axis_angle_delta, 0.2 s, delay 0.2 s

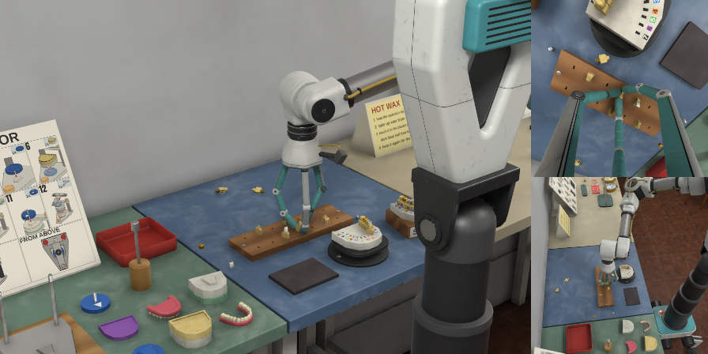R 501 -90 29, 0 0 -100, -2 100 0, 7, tips 0 -3 198, 12 5 199, -12 6 199. Base. Camera -753 878 869, 74 -52 -42, -58 -82 -1

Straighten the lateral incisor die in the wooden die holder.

position: 0.0 0.0 0.0; rotation: -0.42 0.90 0.09 0.1; gripper: 1.3; thumb: 0.0 -0.3 0.0; index: 0.3 0.1 0.0; middle: -0.3 0.1 0.0
base: 0.0 0.0 0.0
